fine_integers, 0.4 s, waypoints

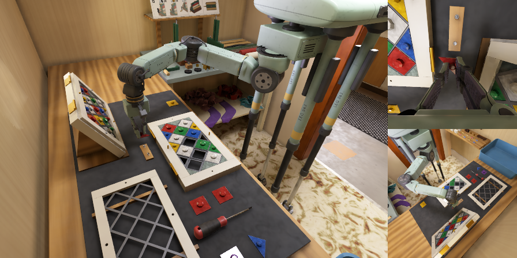R 746 -118 69, 0 0 -100, 100 6 0, 14. Base. Camera 887 592 622, -38 -69 -61, -89 46 3
74633,-11768,6877,21580,22803,0,1363,0,0,0

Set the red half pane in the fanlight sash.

61927,-5496,8725,25473,18429,-73,0,-11,-7,0
